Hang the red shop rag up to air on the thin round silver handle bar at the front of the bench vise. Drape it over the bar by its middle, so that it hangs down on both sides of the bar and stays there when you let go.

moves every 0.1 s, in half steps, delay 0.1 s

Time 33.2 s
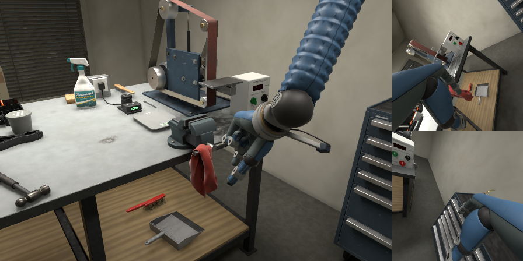C523 R705582479500600500515500599154t526483696i537667699m507668700r478668694e786458402 L523605433459590516493514401053t518488698i537391704m511428601r481431590e595460416

L458434437t500499500i500497500
L463442443i500497500
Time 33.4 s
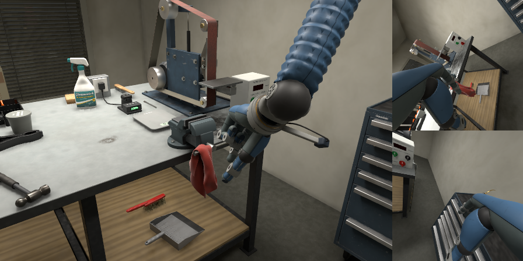C523 R705582479500600500515500599154t526483696i537667699m507668700r478668694e786458402 L519599427459590516493514401054t518488698i537389704m511428601r481431590e593456412

L474458459i500497500
L485474476i500497500
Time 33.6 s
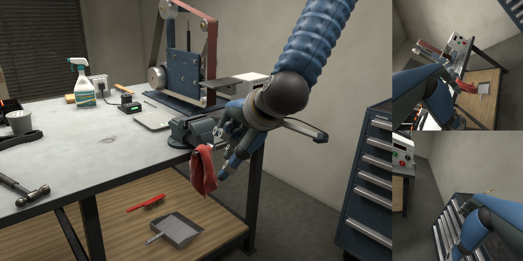C523 R705583479500600500515500599154t526483696i537667699m507668700r478668694e786458402 L516594422459590516493514401055t518488698i537387704m511428601r481431590e592452408

Li501497500
hold
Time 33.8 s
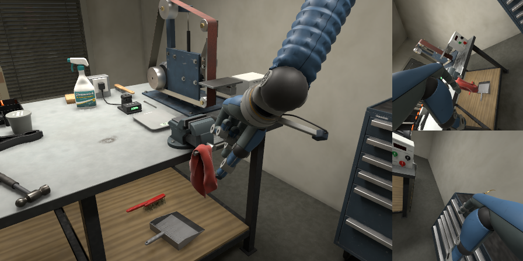C523 R705582479500600500515500599154t526483696i537667699m507668700r478668694e786458402 L515593421459590516493514401055t518488698i537385704m511428601r481431590e592452407

hold
L502496497i500501500
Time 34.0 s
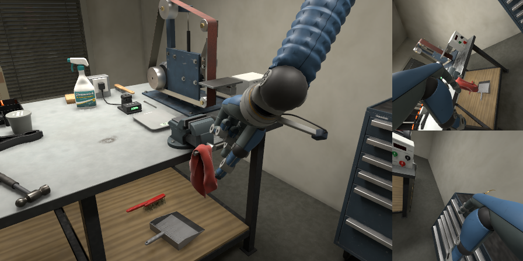C523 R705583479500600500515500599154t526483696i537667699m507668700r478668694e786458402 L515593421459590515494514401056t518487698i538384704m511428601r481431590e592452407

hold
hold
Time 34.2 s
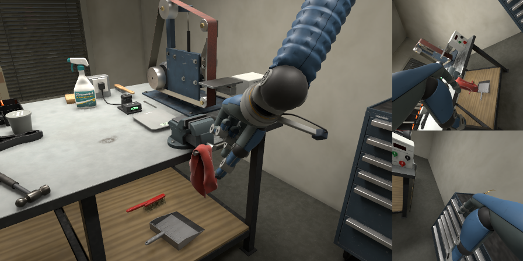C523 R705583479500600500515500599154t526483696i537667699m507668700r478668694e786458402 L515593421459590515494514401055t518487698i538384704m511428601r481431590e592452407

hold
hold
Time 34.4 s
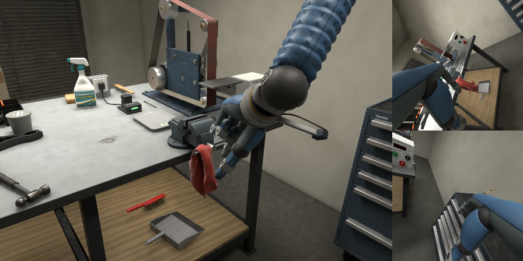C523 R705582479500600500515500599154t526483696i537667699m507668700r478668694e786458402 L515593421459590515494514401055t518487698i538385704m511428601r481431590e592452407

hold
hold
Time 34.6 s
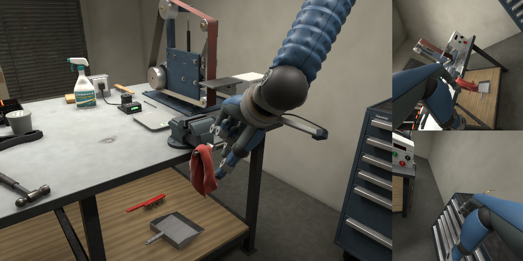C523 R705582479500600500515500599154t526483696i537667699m507668700r478668694e786458402 L515593421459590515494513401055t518487698i538385704m511428601r481431590e592452407

hold
hold
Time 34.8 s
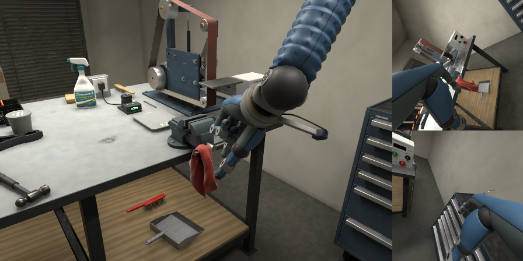C523 R705583479500600500515500599154t526483696i537667699m507668700r478668694e786458402 L515593421459590515494513401055t518487698i538385704m511428601r481431590e592452407

done
